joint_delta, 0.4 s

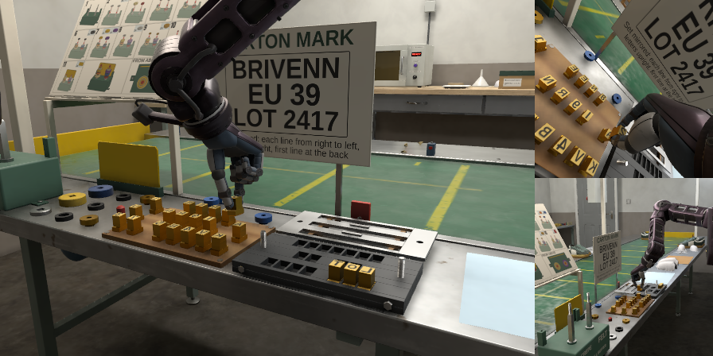R joints 103 17 -130 122 -131 73 -62, 434 -41 65, -6 -13 -99, 100 -4 -6, 5, tips 13 26 105, 13 50 106, 6 38 55, -8 34 49, -18 34 45. Torso joints 619. Base. Camera -54 -371 242, 84 48 -24, 49 -87 -1

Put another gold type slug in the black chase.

R543632408619439504462495t501509498i501490497m500500500r500500500l500500500
